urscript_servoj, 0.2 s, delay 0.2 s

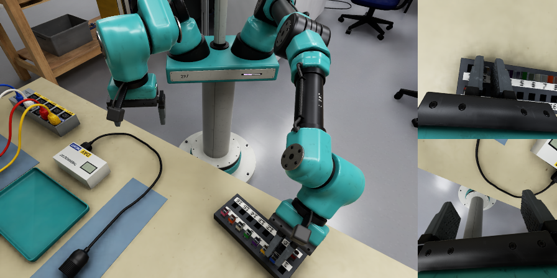R joints -7 33 99 -25 54 23, 636 -256 993, 0 0 -100, 0 -100 0, 94. L joints -10 78 30 14 44 -53, 925 26 866, 43 -53 -73, -77 -64 1, 15. Camera 1111 -129 1412, -68 5 -73, 7 100 1
servoj([-0.1288, 0.5743, 1.7220, -0.4349, 0.9392, 0.4046]) # right
rq_move(0) # right
servoj([-0.1758, 1.3566, 0.5322, 0.2418, 0.7741, -0.9186]) # left
rq_move(215) # left

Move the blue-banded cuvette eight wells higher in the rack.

servoj([-0.1732, 1.3644, 0.5302, 0.2449, 0.7688, -0.9238]) # left
